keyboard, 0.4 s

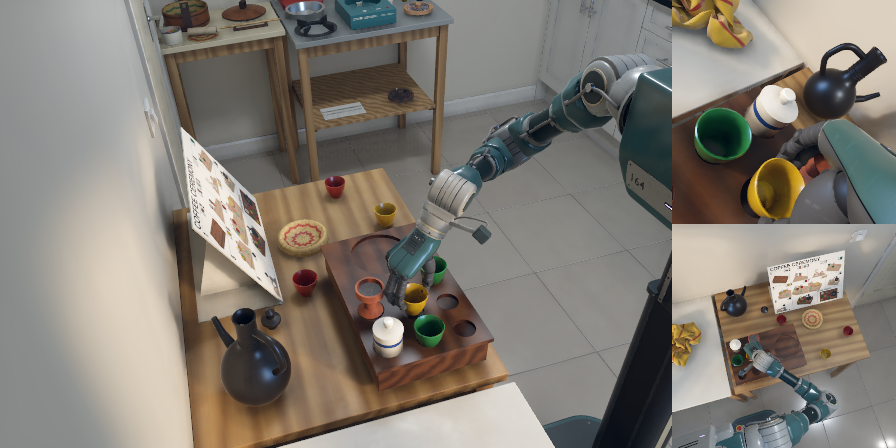R 98 859 832, 0 100 0, -83 0 -56, 47, tips 15 14 124, 24 76 125, 6 75 125, -10 43 55, -22 42 51. Base. Camera 1836, -4 63 78, 100 6 0

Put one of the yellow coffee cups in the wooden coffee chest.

> a1 f7 x14
